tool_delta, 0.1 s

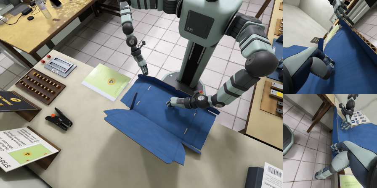R -38 778 628, 0 100 1, 51 1 -86, 81, tips 12 -10 103, 18 89 104, 3 90 105, -11 90 102. L 122 795 356, -35 93 7, 91 36 -23, 0, tips 18 -37 68, 14 -42 105, 5 -36 63, -9 -34 56. Base. Camera 1606, -6 87 48, 100 6 0

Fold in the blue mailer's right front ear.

R471535492500500500500t501500500i500501500m500500500r500501500 L502508518496501500500t500500500i499490501m500499500r500501500 B500500500
